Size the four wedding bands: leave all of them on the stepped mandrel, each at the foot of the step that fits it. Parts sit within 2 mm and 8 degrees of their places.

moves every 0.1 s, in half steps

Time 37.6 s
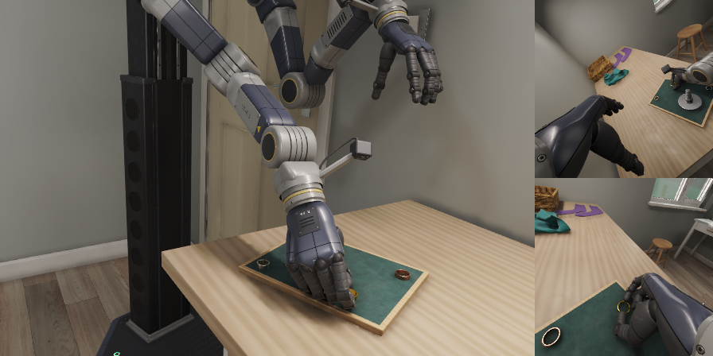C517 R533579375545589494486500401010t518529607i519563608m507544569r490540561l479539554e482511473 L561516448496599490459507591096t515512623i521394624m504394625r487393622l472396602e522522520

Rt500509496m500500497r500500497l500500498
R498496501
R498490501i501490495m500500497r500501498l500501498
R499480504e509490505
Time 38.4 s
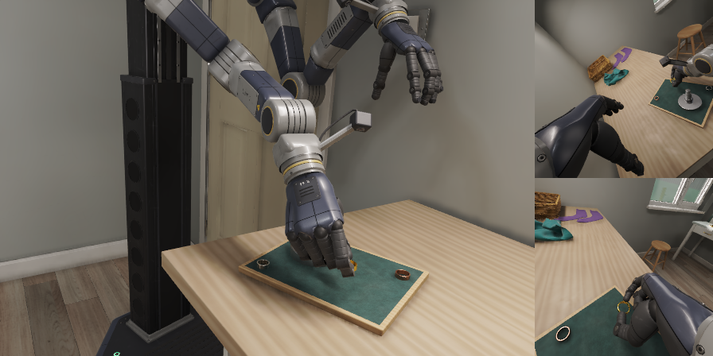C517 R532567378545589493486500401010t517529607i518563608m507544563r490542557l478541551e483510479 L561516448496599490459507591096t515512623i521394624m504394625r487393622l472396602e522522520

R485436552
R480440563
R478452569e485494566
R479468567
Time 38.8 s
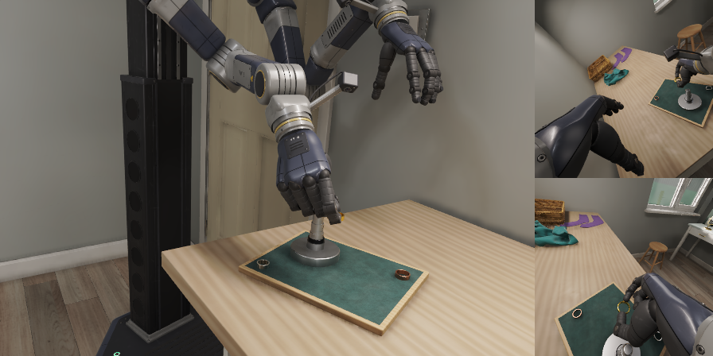C517 R528556392546589493486500401010t517529607i518563608m507545562r490543556l478542550e480509493 L561516448496599490459507591096t515512623i521394624m504394625r487393622l472396602e522522520

R480480561
R483492551
R486498540
R490502528
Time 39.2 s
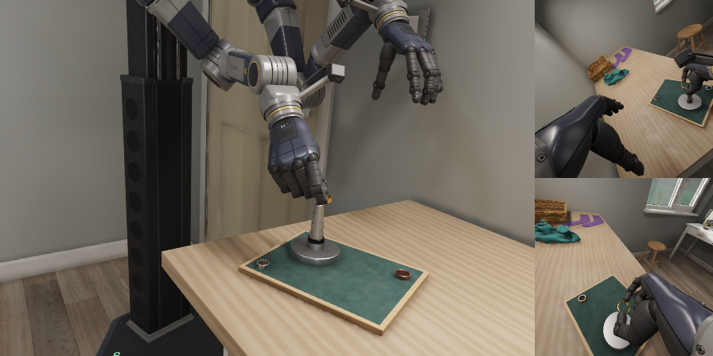C517 R525554402545589493486500401010t517529607i518563608m507545562r490543556l478542550e474509503 L561516448496599490459507591096t515512623i521394624m504394625r487393622l472396602e522522520

R493504519
R497502512
hold
hold
hold
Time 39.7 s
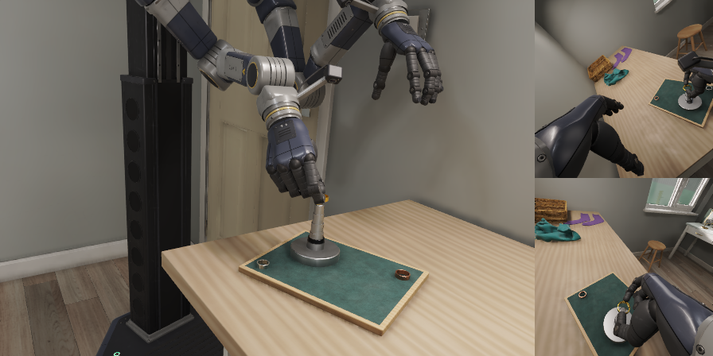C517 R525555404545589494486500401010t517529607i518563608m507545562r490543556l478542550e473510506 L561516448496599490459507591096t515512623i521394624m504394625r487393622l472396602e522522520

R498504501
R497512503
R497524503
R498532501
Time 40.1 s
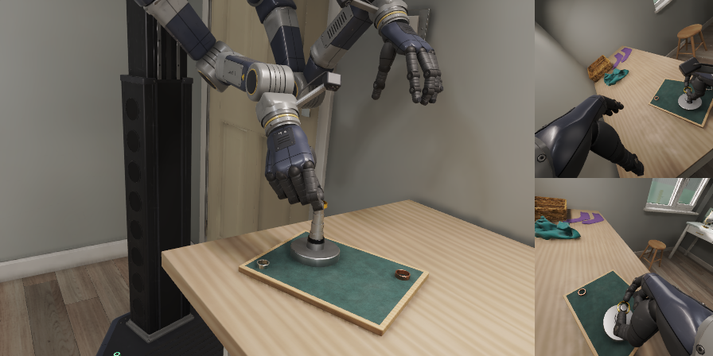C517 R525557404545589494486500401010t517529607i518563608m507545562r490543556l478542550e472510505 L561516448496599490459507591096t515512623i521394624m504394625r487393622l472396602e522522520

R498532501
R498526499
R498522501
R498516501
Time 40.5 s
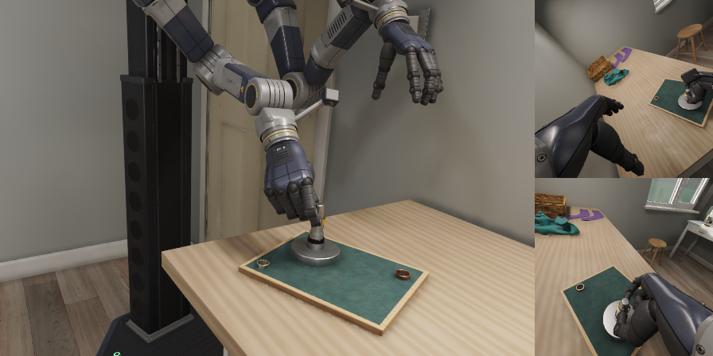C517 R524564404545589494486500401010t517529607i518563608m507545562r490543556l478542550e470512504 L561516448496599490459507591096t515512623i521394624m504394625r487393622l472396602e522522520

R498516501
R498518499
R498516501
R498510501
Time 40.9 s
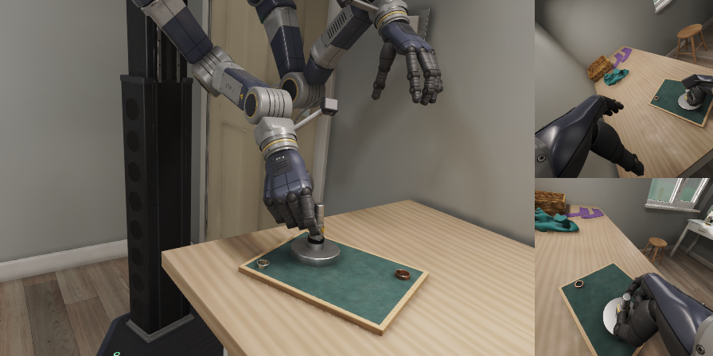C517 R525568404545589494486500401010t517529607i518563608m507545562r490543556l478542550e470513504 L561516448496599490459507591096t515512623i521394624m504394625r487393622l472396602e522522520

R498504501
hold
hold
Rt501505498i501495498
Rt499500500i500499500
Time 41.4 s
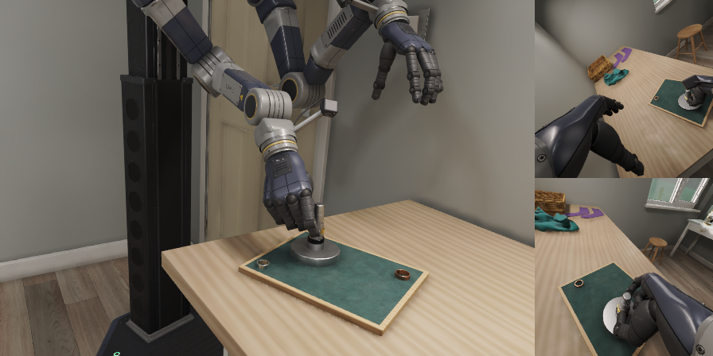C517 R524568404545589494486500401010t518529607i519563608m507545562r490543556l478542550e469514504 L561516448496599490459507591096t515512623i521394624m504394625r487393622l472396602e522522520

Rt500498500i500502500
Rt499497500i499503500
Rt500495501i500504500
Rt499495500i499506500m500499503r500499502l500499501
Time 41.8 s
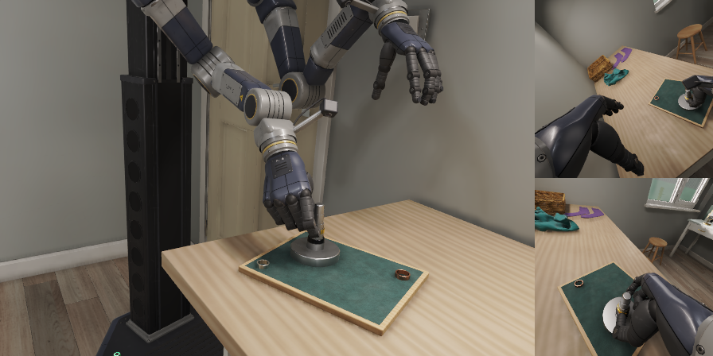C517 R524568404545589494486500401016t517525608i518567608m507545563r490543556l478542551e469514504 L561516448496599490459507591096t515512623i521394624m504394625r487393622l472396602e522522520

Rt500497499m500499507r500497503l501498505
Rm500498507r500499505l500499504
Rm500500506r500499503l501498504
Rm500500505r500500502l501499504
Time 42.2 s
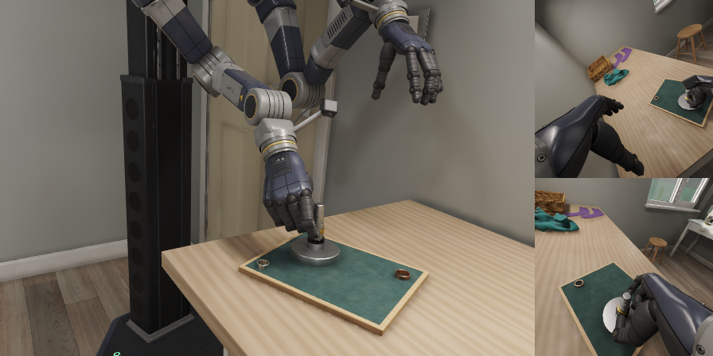C517 R524568404545589494486500401020t517523606i517571608m507543571r490541561l478539556e469514504 L561516448496599490459507591096t515512623i521394624m504394625r487393622l472396602e522522520

R500494500r500500502l501499504
R500486500r500500502l500501503
R500470500m500500501r500500502l500500502
R502452501r500500502l500500501
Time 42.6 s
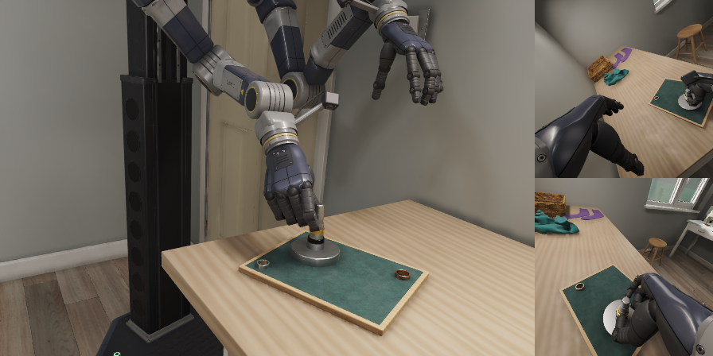C517 R525564404545589494486500401020t517523606i517571608m507543574r490541563l479539559e470513504 L561516448496599490459507591096t515512623i521394624m504394625r487393622l472396602e522522520

R511438497r500500502
R522428490r500500502
R538438484
R555464476r500499501e554462472
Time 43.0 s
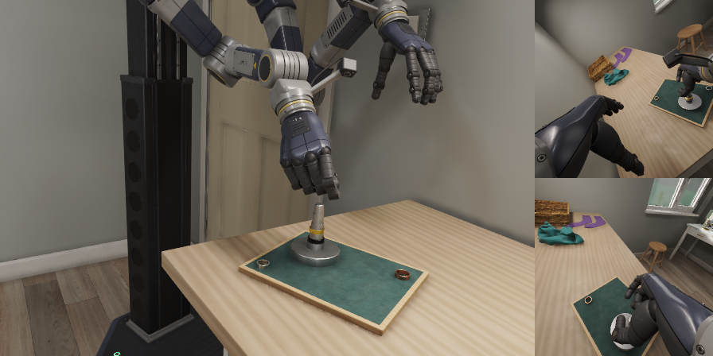C517 R531551401545589494486500401020t517523606i517571608m507543574r490541565l478539560e477507503 L561516448496599490459507591096t515512623i521394624m504394625r487393622l472396602e522522520

R569496470
R576528466
R571552469
R564564475
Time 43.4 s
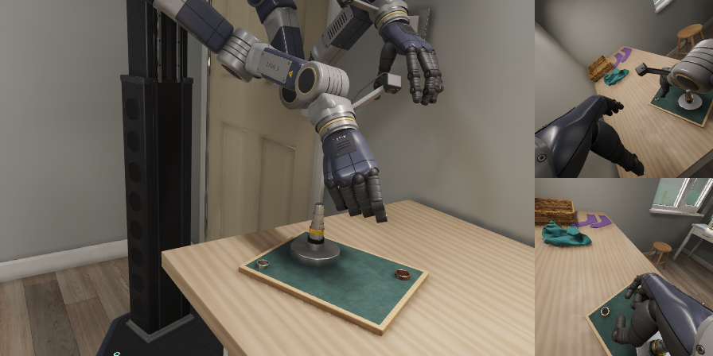C517 R548558394545589494486500401020t517523606i517571608m507543574r490540566l479539560e486503492 L561516448496599490459507591096t515512623i521394624m504394625r487393622l472396602e522523520

R550566479
R535564485
R524558490
R514548496501500498500
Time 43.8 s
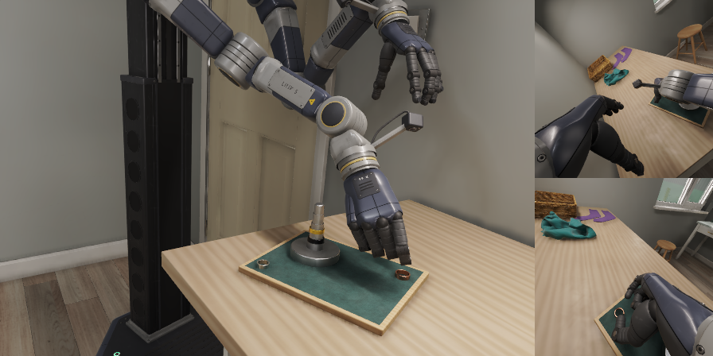C517 R556571390545589494486500401020t517523606i517571608m507543574r490540566l479539560e486506479 L561516448496599490459507591096t515512623i521394624m504394625r487393622l472396602e522523520

R507534498
R500522500
R498510501
hold
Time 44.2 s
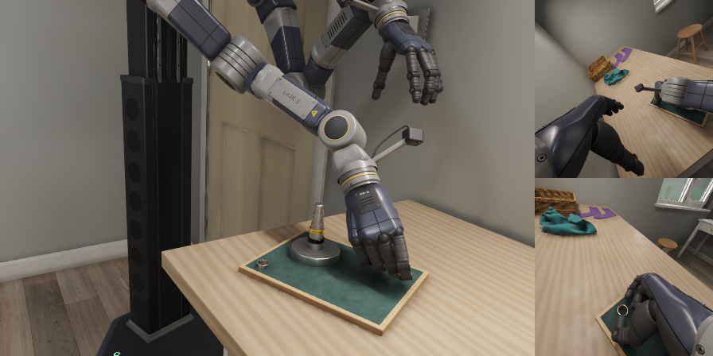C517 R556576390546589494486500401020t517523606i517571608m507543574r490540566l479539560e485508476 L561516448496599490459507591096t515512623i521394624m504394625r487393622l472396602e522523520

hold
R499502502
R499508502
R499510502
R498510501
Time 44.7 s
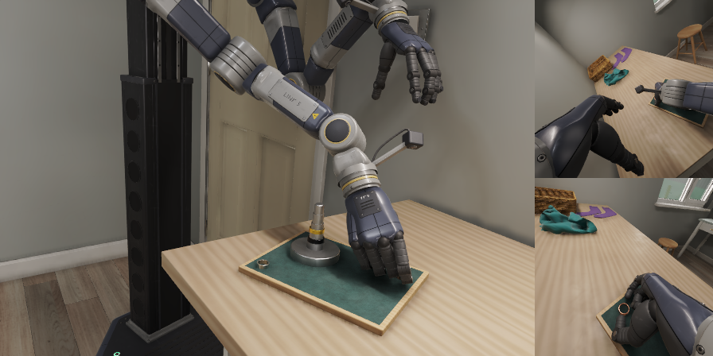C517 R557577390546589494486500401020t517523606i517571608m507543574r490540566l479539560e485508474 L561516448496599490459507591096t515512623i521394624m504394625r487393622l472396602e522523520

R498508501
R498506501
hold
hold
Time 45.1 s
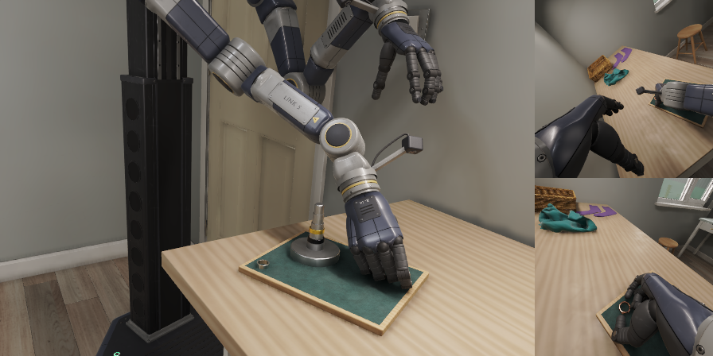C517 R557579390546589494486500401020t517523606i517571608m507543574r490540566l479539560e484509473 L561516448496599490459507591096t515512623i521394624m504394625r487393622l472396602e522523520

hold
Rt500505500i500494500
hold
Ri500494500
Ri501494500
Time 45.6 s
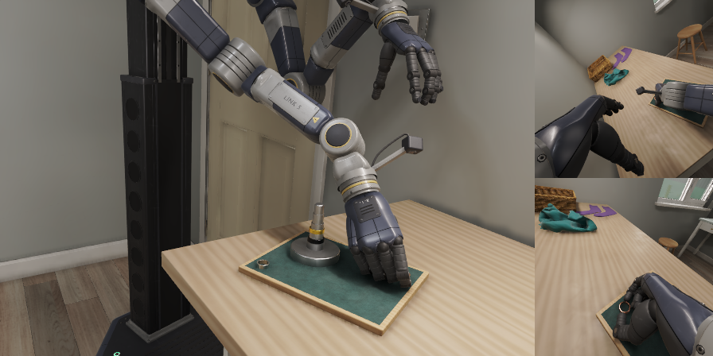C517 R557579390546589494486500401012t517527606i517564608m507543574r490540566l479539560e484509474 L561516448496599490459507591096t515512623i521394624m504394625r487393622l472396602e522523520

Rt501501500i501494500
Rt501502500i501494500
Rt500500499i500498498
Rt500504498i501496497m500500498r500501498l500501498
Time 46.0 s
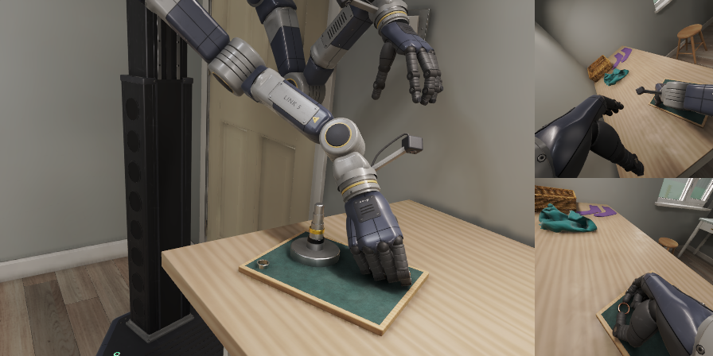C517 R557579390546589494486500401010t518527606i518561608m507543574r490540566l478539559e484509474 L561516448496599490459507591096t515512623i521394624m504394625r487393622l472396602e522523520

Rt500508496i501493495m500500497r500500497l501500497
Rt500508497i502492496m500500497r500500497l501501497
Rt499504498i501493497m500500497r500500497l501501497
Rt499501499i501495498m500500497r500500497
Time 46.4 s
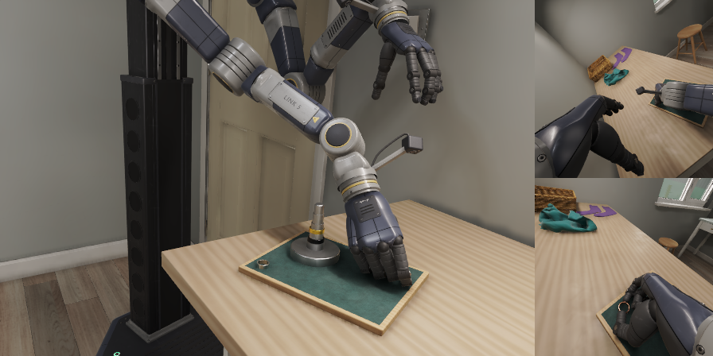C517 R557579390546589494486500401008t518530607i518562608m507543570r490540562l479540556e484509474 L561516448496599490459507591096t515512623i521394624m504394625r487393622l472396602e522523520

Rm500500497r500500497l500500498
Rm500500497r500500497l500500498
Rm500500497l500500498
R498496501
R496490501m500501498r500501498l500501499e505492504
